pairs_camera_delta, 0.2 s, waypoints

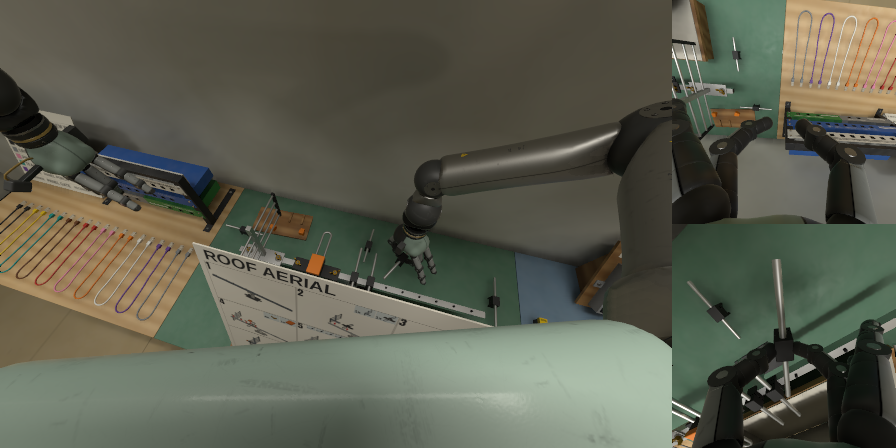R 199 97 742, 4 56 83, 71 57 -42, 15, tips 0 -17 144, 23 89 140, 0 16 146, -23 85 142. L -506 -72 552, 0 52 85, -96 -23 14, 26, tips 0 23 144, 23 -102 129, 0 -21 147, -23 -102 129. Base. Camera 847, 0 -52 -85

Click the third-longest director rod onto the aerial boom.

R: position x=-25 y=+24 z=-27 rotation rx=+0.0 ry=-7.6 rz=-13.5 grip=-15 thumb thumb_x=+0 thumb_y=+33 thumb_z=-19 index index_x=+0 index_y=+0 index_z=+0 middle middle_x=+0 middle_y=-47 middle_z=-34 ring ring_x=+0 ring_y=-1 ring_z=+1 | L: position x=+0 y=+0 z=+0 grip=+1 thumb thumb_x=+0 thumb_y=-1 thumb_z=+0 index index_x=+0 index_y=+0 index_z=+0 middle middle_x=+0 middle_y=+0 middle_z=+0 ring ring_x=+0 ring_y=+0 ring_z=+0
